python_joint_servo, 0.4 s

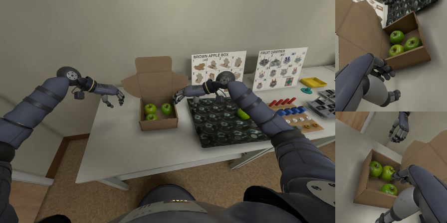R joints 44 46 -37 102 92 -69 -37, 524 -147 172, 6 23 -97, 29 93 24, 96, tips 15 -9 124, 21 101 126, 4 104 125, -13 103 122, -28 102 103. L joints 62 49 -54 87 94 -73 -40, 573 220 170, 0 0 -100, -34 94 -1, 30, tips 15 -24 125, 21 -69 125, 4 -70 125, -13 -71 122, -28 -72 109. Torso joints 662. Camera 127 -9 609, 64 -7 -77, -12 -99 0
right.servo_j([0.759, 0.795, -0.639, 1.775, 1.597, -1.197, -0.639])
right.gripper.move(0.096)
right.move_thumb(0.015, -0.009, 0.124)
right.move_index(0.021, 0.101, 0.126)
right.move_middle(0.004, 0.104, 0.125)
right.move_ring(-0.013, 0.103, 0.122)
right.move_little(-0.028, 0.102, 0.103)
left.servo_j([1.077, 0.847, -0.937, 1.520, 1.642, -1.282, -0.702])
left.gripper.move(0.030)
left.move_thumb(0.015, -0.024, 0.125)
left.move_index(0.021, -0.069, 0.125)
left.move_middle(0.004, -0.070, 0.125)
left.move_ring(-0.013, -0.071, 0.122)
left.move_little(-0.028, -0.072, 0.109)
torso.move(0.662)

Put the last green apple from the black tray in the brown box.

right.servo_j([0.693, 0.996, -0.551, 1.733, 1.722, -1.204, -0.729])
right.move_thumb(0.015, -0.010, 0.124)
right.move_index(0.021, 0.103, 0.126)
right.move_middle(0.004, 0.103, 0.126)
right.move_ring(-0.012, 0.103, 0.122)
left.servo_j([1.078, 0.847, -0.937, 1.521, 1.641, -1.283, -0.701])
left.move_index(0.021, -0.070, 0.125)
left.move_middle(0.005, -0.070, 0.125)
